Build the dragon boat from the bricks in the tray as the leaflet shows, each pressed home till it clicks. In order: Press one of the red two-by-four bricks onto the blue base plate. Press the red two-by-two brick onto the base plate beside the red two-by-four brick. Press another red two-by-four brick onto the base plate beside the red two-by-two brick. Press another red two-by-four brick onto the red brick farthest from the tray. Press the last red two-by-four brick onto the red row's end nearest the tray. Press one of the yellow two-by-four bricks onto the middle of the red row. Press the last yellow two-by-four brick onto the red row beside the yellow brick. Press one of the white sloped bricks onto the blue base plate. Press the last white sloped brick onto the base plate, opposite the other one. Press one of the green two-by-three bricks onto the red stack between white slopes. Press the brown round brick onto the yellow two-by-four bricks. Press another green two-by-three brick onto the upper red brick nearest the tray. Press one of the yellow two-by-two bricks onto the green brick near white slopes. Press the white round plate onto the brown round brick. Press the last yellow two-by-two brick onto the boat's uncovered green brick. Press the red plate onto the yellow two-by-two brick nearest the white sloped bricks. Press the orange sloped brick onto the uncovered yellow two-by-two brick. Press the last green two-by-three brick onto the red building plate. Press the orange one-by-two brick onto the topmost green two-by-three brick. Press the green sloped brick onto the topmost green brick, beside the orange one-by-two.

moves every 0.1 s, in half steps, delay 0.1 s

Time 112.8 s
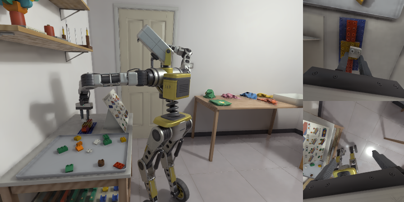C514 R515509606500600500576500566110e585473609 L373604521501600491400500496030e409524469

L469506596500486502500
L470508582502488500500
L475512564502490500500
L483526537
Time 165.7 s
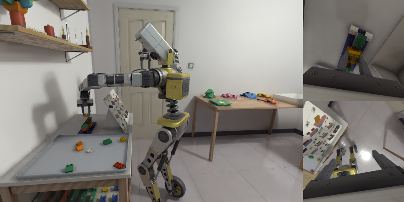C514 R489509597500600500555500584110e555473619 L375599525500600500597499524030e418524472

L501518528500514500500
L500514513
L499510504
hold
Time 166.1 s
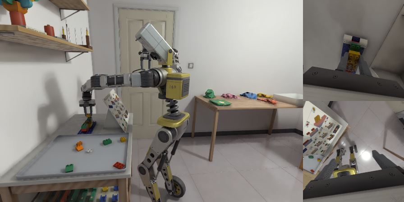C514 R489509597500600500555500584110e555473619 L375602530501600500599499515030e419527477

hold
hold
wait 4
L502504501500502500500
L502508501
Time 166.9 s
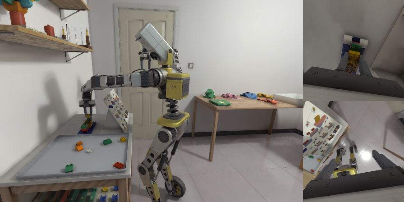C514 R489509597500600500555500584110e555473619 L375602530501600500599499515030e419527476

L502510501
L500512500
L501520498
L503526499
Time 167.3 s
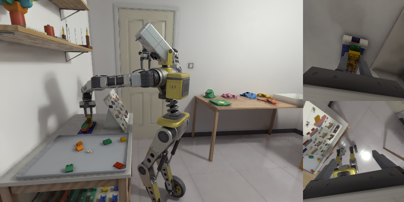C514 R489509597500600500555500584110e555473619 L375604530501600500599499514030e419528477

L505534498498500499500
L506544496
L506546494497500497500
hold
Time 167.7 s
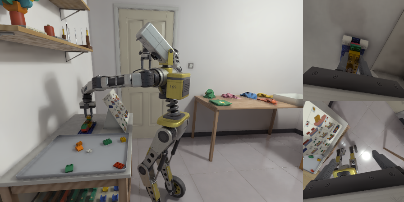C514 R490509597499600500555500584110e555473620 L375605530500600500599500514030e419529478

hold
hold
L503524497499500497500
L501506498500500500514
L500502500
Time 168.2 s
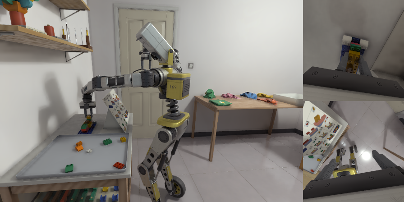C514 R489509597500600500555500584110e555473620 L375605530500600500599500514030e419528477

L500500500
hold
hold
hold
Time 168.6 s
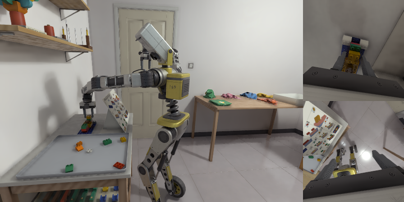C514 R489509597500600500555500584110e555473619 L376605530500600500599500514044e419528477

L500488500
L501474498
L501468492
L501470479500502500500
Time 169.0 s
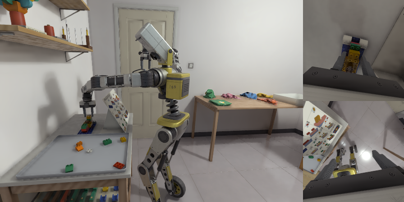C514 R489509597500600500555500584110e555473619 L376601530500600500599500514044e418526475

L503478452500504500500
L506486424500504500504
L515492407501506498500
L522496399499508497500e513484400
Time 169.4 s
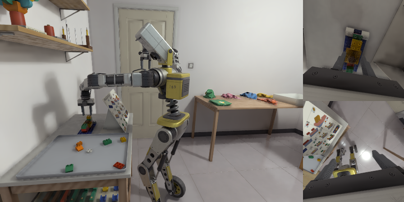C514 R489509597500600500555500584110e555473619 L377597518500600500599500512048e418522459

L528498400498508499500e518480402
L534498402500508500500
L538500401500508500500
L542502402499508497500
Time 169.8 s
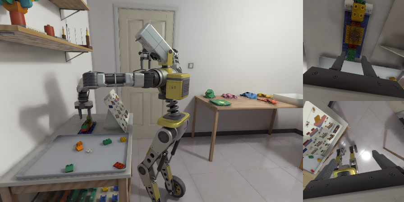C514 R489509597500600500555500584110e555474619 L384596493499600500600501505048e424520437

L546504404499508497500
L545504406500506500500
L547506406500506500500
L549506407500508500500
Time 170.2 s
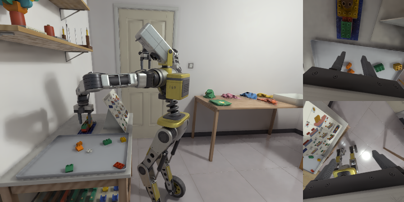C514 R489509597500600500555500584110e555474619 L393597475500600500600500500048e436520418

L551510408498508499500
L551512408499508497500
L548518409499508497500
L544524409500508500500
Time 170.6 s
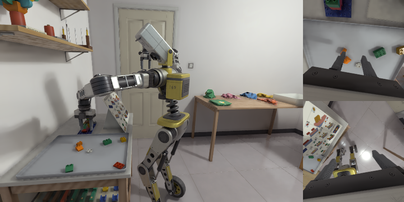C514 R489509597500600500555500584110e555474619 L404599455500600500600500494048e453521404

L538532418500506500500
L532538431500504500500
L519540454
L510536478498502499500
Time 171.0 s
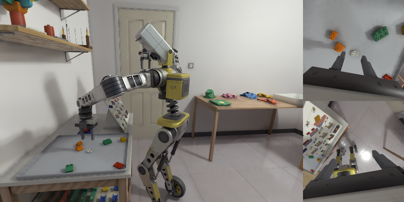C514 R489509597500600500555500584110e555474619 L411607439500600500599500490048e463521399

L503524492
L501514498
hold
hold
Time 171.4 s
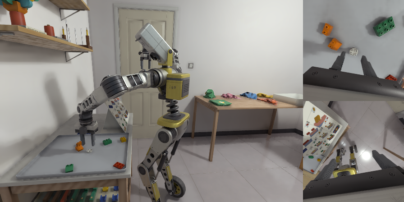C514 R489509597500600500555500584110e555474619 L412611437500600500599500489048e462520399

hold
L500516500
L500532500
L501540498
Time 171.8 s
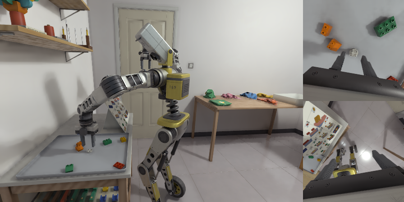C514 R489509597500600500555500584110e555474619 L412616437500600500599500489048e460521400

L501536498
L502526501
L500516500
L500508500
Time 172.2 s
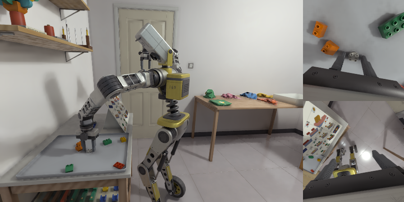C514 R489509597500600500555500584110e555474619 L412621437500600499599500489048e457521402

hold
hold
L500500500500502500460
L500500500500502500460
